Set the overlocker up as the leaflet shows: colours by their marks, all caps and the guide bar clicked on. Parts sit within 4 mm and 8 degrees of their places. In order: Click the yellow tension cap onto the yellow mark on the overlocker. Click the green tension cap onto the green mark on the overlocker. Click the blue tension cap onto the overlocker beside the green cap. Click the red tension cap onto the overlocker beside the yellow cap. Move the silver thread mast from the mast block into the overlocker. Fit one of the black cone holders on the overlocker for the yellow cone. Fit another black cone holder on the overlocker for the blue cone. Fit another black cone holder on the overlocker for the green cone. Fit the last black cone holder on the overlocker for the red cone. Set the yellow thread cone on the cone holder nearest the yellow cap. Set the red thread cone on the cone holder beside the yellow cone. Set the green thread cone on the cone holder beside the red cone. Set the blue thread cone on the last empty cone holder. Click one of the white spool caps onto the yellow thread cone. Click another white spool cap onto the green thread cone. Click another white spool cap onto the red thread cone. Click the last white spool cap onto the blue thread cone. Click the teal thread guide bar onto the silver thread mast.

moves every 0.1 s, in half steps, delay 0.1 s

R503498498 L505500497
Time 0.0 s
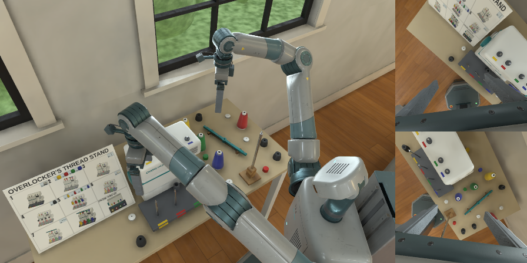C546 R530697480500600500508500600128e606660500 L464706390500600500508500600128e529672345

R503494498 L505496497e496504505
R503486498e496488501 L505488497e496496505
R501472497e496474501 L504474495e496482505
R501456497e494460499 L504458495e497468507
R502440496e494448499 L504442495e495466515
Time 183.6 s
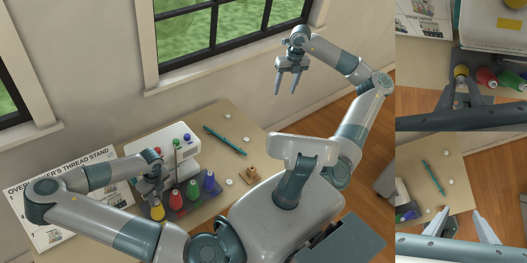C546 R602703504500600500599500517064e674666469 L468766401499600500565501576030e410672345

L502494499
hold
hold
hold
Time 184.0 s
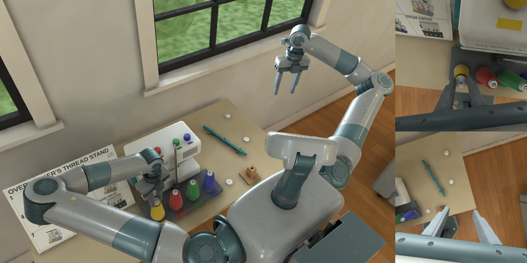C546 R602703504500600500599500517064e674666469 L468766401500600500565501576030e410672345

hold
L502494499502500499518
hold
hold
hold
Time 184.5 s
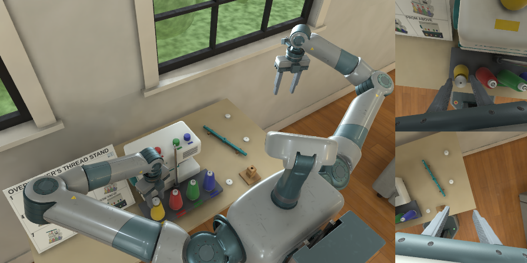C546 R602703504500600500599500517064e674666469 L468765401499600500565500576048e411671345

R496504501 L498492497
R489514509 L498480497e502482496
R478534524500500500497 L494452494
R463560546503498501500 L489420490500498500500
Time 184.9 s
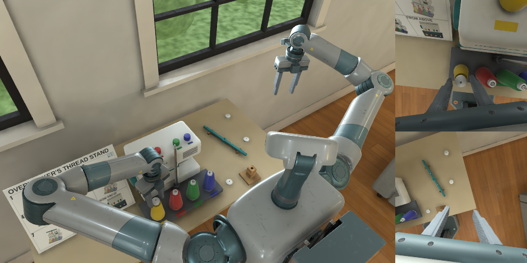C546 R601704505500600500599500517062e673666470 L468764401500600500565500576048e411669344

R448584563506498501500 L475394483500494500500
R439598575508496502500e453512533 L458378472500492500500
R434606579511496502500e443512537 L439378461500492500500
R434612581511496502500 L421384452500492500500
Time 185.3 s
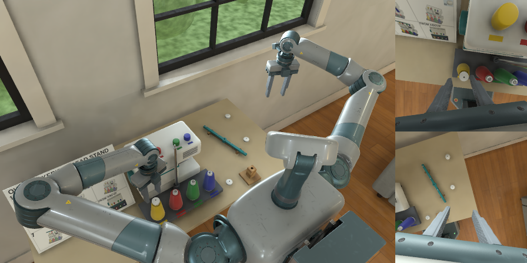C546 R595715514500600501598500518061e668668474 L465750399500600500563500578048e410663337

R433614584511496502497 L408396443500490500500e498478377
R433616584512496504500 L397408438498490501500e500492379
R434616586514496503500 L392416437498490501500e501504385
R435616583514496503500 L387422437498490501500e504512392
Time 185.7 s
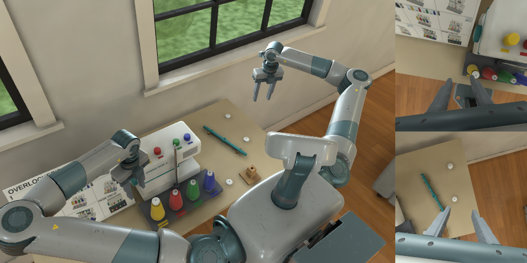C546 R585733527499600506598500520058e659671479 L452733391500600501559499581048e410658317

R435616583514496503500 L383424438500490500500e506518403
R436616585514496503500 L381426439498490501500e507516416
R436616585514496503500 L380426440498492501500e509514430
R436616585512496504500 L381426442498492501500e508514442
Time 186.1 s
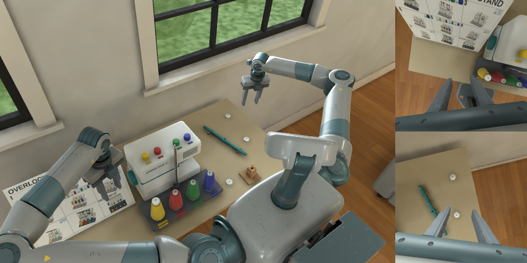C546 R574752540498599512598500522058e647677485 L433721382500600501555499584048e411661300

R436616585512496504500 L385426444e508508454
R434616586512496504500 L388428446e507504467
R436614585512498504500 L405438452
R438610581512498504500 L425452463
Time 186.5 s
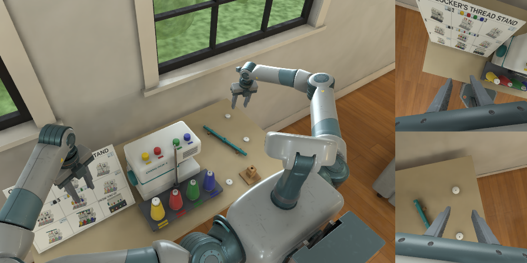C546 R564770554496598517597500524058e633685490 L415709374501600501552499585048e412663291

R448596570 L453468476
R460574552508498502500 L475482488
R475548535
hold
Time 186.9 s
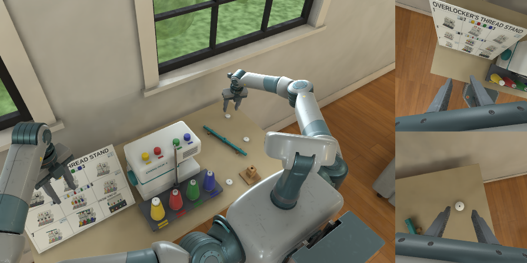C546 R555786565495598521597500525058e616696492 L405703369501600500552500586048e413663288

R495508508
hold
hold
L502498499
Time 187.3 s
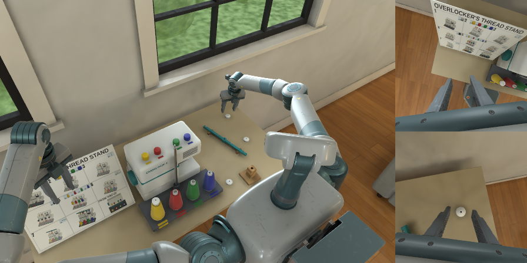C546 R554789568494597523597500525058e613699492 L405703369500600500552500586048e413663288

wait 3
R504498499 L504498499
hold
hold
R503498498
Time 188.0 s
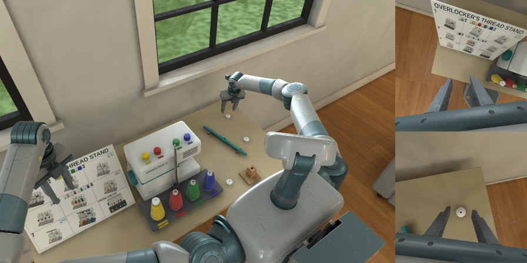C546 R554789568494597523597500525058e613699492 L405703369500600500552500586048e413663288

hold
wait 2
R502508499
R502520496
R502538496
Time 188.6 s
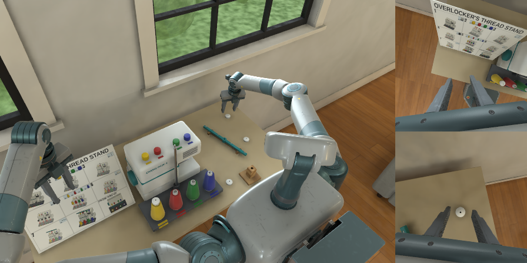C546 R554790568494597523597500525058e613699492 L405703369500600500552500586048e413663288

R503550498
R502548499
R502538499
R501524497
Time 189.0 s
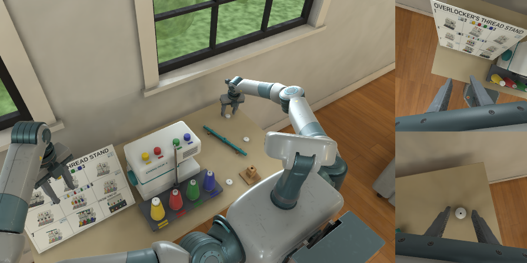C546 R554797568494597523597500525058e611703491 L405703369500600500552500586048e413663288

R501510497
hold
R502500499501500502460
R502498499501500502460
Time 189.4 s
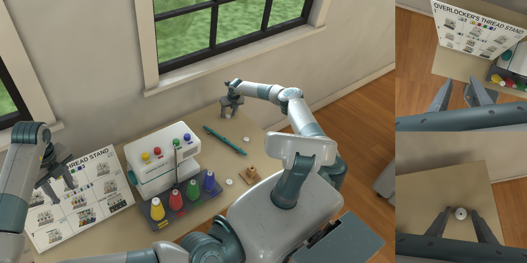C546 R554800568494597523597500525050e611705491 L405703369500600500552500586048e413663288

R502498499500500500460
R503498498500500500490
R501496497500500500490
R501486497500500500490
R501474494
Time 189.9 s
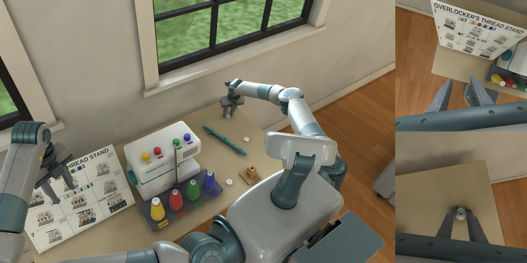C546 R554799568494597523597500525031e611705491 L405703369500600500552500586048e413663288

R499452484
R494436466
R490422437
R485420407
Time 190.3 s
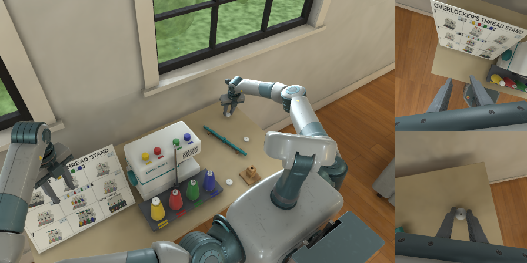C546 R553794566494597524597500525031e614701492 L405703369500600500552500586048e413663288

R481422386e557434499 Le499498506
R476430372
R475438366498496501500
R474444362497494499500
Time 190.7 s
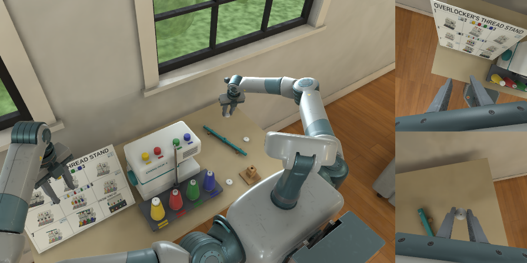C546 R550782551494597524597500525031e624690491 L405703369500600500552500586048e413663288

R474450362497490499500
R473452360497490499500
R474456357497488499500
R473458355498488501500
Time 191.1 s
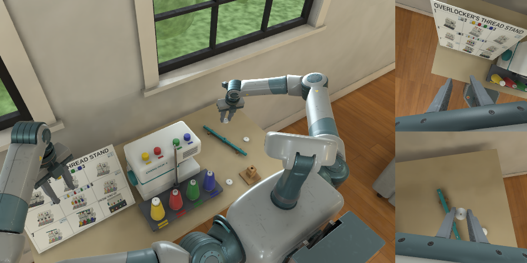C546 R546774530493597524596500529031e629684491 L405703369500600500552500586048e413663289

R473462355498486501500e490472499
R473464355498486501500
R473468355499486498500
R470470355499486498500
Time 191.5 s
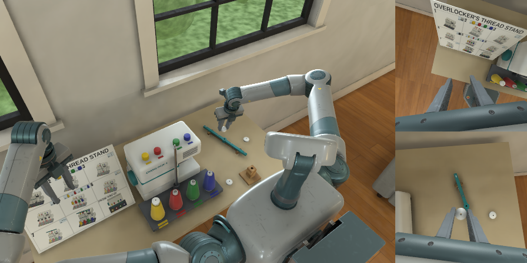C546 R541767507491597523593500536031e630680490 L405703369500600500552500586048e413663289

R470472355499486498500
R468472356497484499500
R465470358498484501500e425476501
R460468359498486501500 L503496498
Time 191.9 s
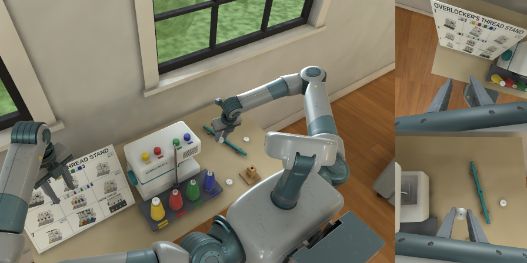C546 R536763485490597523590500543031e623677491 L405703369500600500552500586048e413663289

R455468362498486501500
R449466364497486499500
R443466368499486498500
R435468371500488500500e359468478
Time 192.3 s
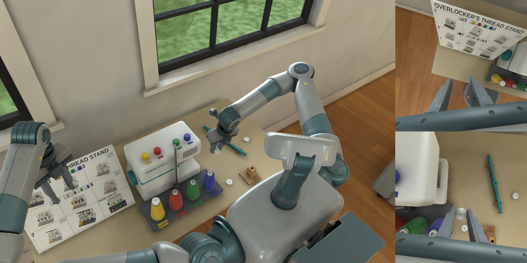C546 R528757460488597521586500550031e603672490 L405703369500600500552500586048e413663289

R427476373500488500500
R420484378498490501500
R420492385
R422500395498496501500
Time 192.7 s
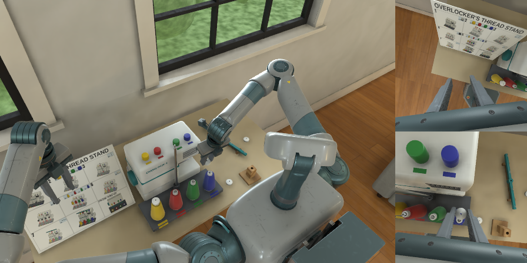C546 R517754443487597521583499555031e585668487 L405703369500600500552500586048e413663289

R438504416
R456504440
R477502465
hold
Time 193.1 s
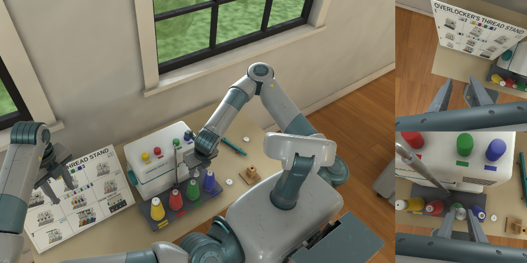C546 R506754429487597520582500557031e567669480 L405703369500600500552500586048e413663289

R498500494
hold
hold
hold
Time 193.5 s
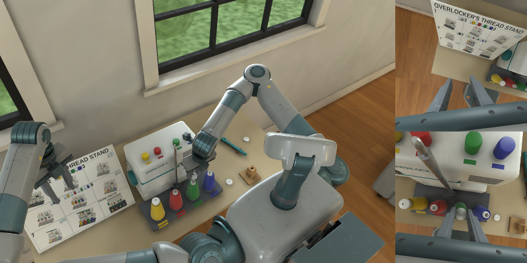C546 R505755427486597520582500557031e564669479 L405703369500600500552500586048e413663289

R502510499
R503520501e494510499
R503530501
R503534501
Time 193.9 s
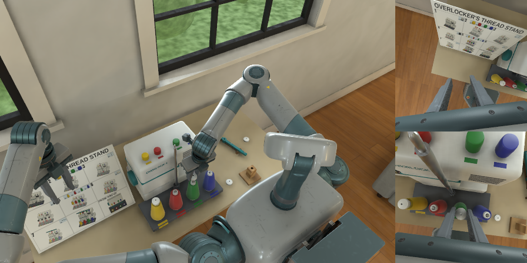C546 R505757427486597520582500557031e564670479 L405703369500600500552500586048e413663289

R503534498
R503534498
R502532499
R502530499
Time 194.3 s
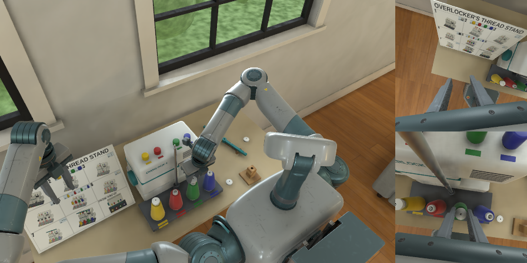C546 R505762427486597520582500557031e563673479 L405703369500600500552500586048e413663289

R502530499
R503528498
R503528498
hold
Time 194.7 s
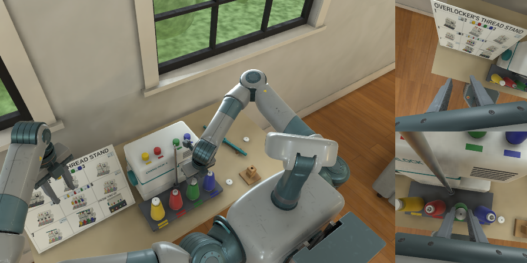C546 R505764427486597521583500556031e562676479 L405703368500600500552500586048e413663289

hold
hold
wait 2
R503514498
R503508498
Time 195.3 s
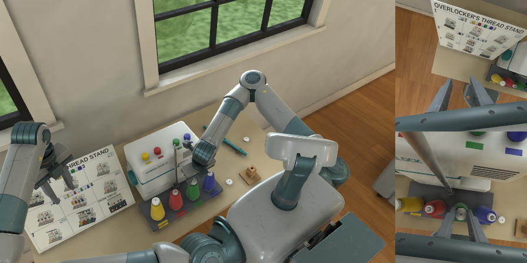C546 R505765427486597521583500556031e562676479 L405703369500600500552500586048e413663289

R503500498
R503496498
R503494498
hold
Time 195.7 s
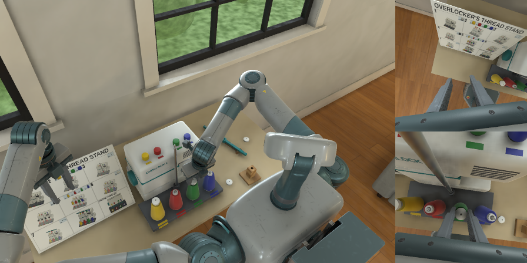C546 R505765427486597520583500556031e562676479 L405703369500600500552500586048e413663289

hold
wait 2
R502494499500500500517
hold
hold
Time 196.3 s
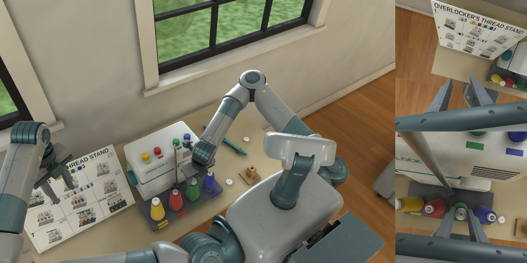C546 R505764427486597520583500556048e562676479 L405703369500600500552500586048e413663289

hold
R504494499
R507482500
R515464505
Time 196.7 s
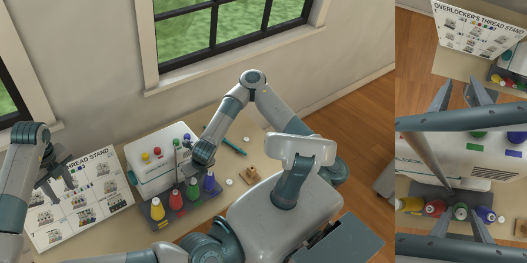C546 R505764427486597520583500556048e562676479 L405703369500600500552500586048e413663289

R528446510
R551438519497500499500
R580436531495500496500e596452533
R607450543491500494504e627462541
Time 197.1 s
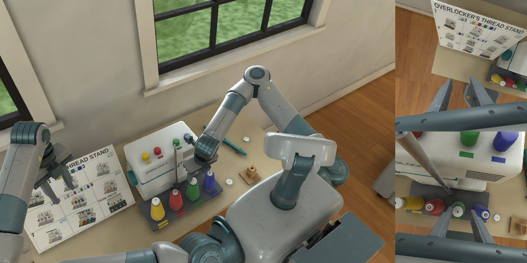C546 R508757428486597520583500556048e567671481 L405703369500600500552500586048e413663289

R622472552488500493500
R629502555486500490506
R627530556486500490500
R618558552485500488500
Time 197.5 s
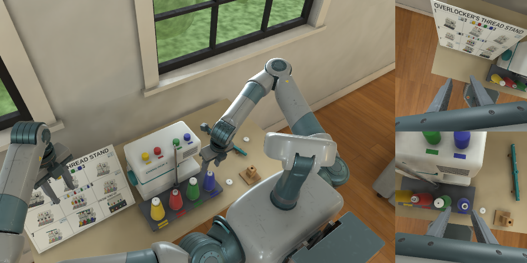C546 R528752437490599514582501557055e594669489 L405703369500600500552500586048e413663289

R604584547486500490500e623568520
R587606539486500490500
R568620535488500489500
R550626529489500490500
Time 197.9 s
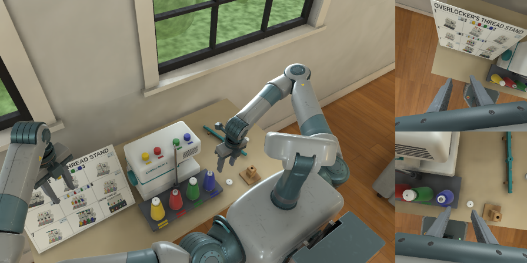C546 R543766444495600506582501557055e612680492 L405703369500600500552500586048e413663289

R536626526490500492500
R524610522e521572499
R516586518e513552498
R509554511
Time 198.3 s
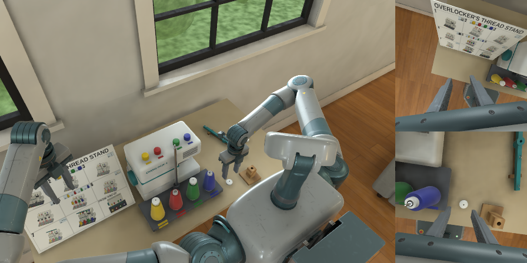C546 R549785448500600500582500557055e617693492 L405703369500600500552500586048e413663289

R505528504500500500500
hold
hold
hold
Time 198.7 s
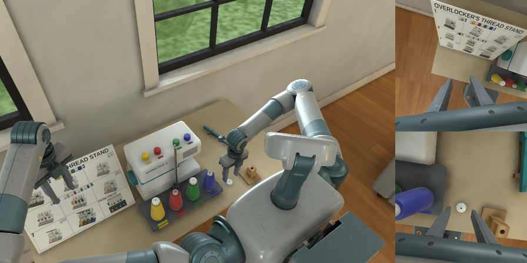C546 R549790449500600500582500557055e618695492 L405703369500600500552500586048e413663289

hold
R503510501
R503522501
R503540501
R502550499
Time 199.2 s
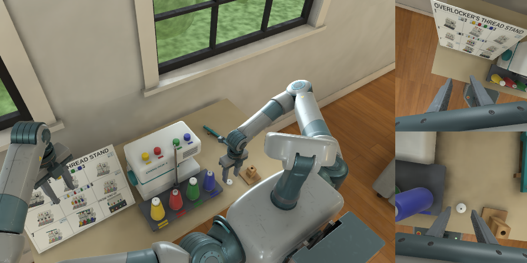C546 R549791450500600500582500557055e617696492 L405703369500600500552500586048e413663289

R500548500
R501538502
R503522501
hold
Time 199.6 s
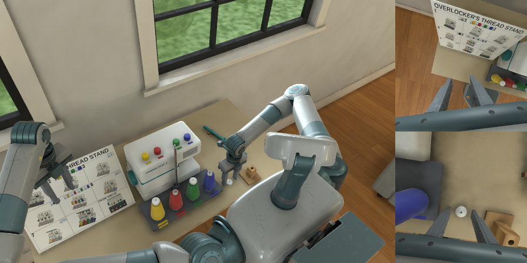C546 R549799450500600500582500557055e617701491 L405703369500600500552500586048e413663289

R502504499
R502500499500500500460
R502500499500500500460
R502500499500500500462
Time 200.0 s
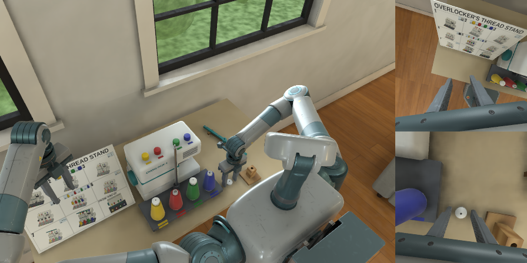C546 R549800450500600500582500557038e617702491 L405703369500600500552500586048e413663289

hold
R503496501
R502484499
R502464499
R498430494e501454504
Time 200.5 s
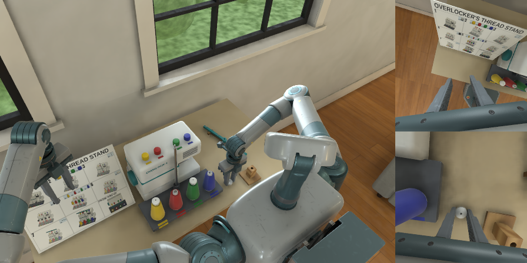C546 R549799450500600500582500557030e617702491 L405703369500600500552500586048e413663289

R494398487e497430507
R486374475e480418506
R479364461e462412501
R467364445e442412499
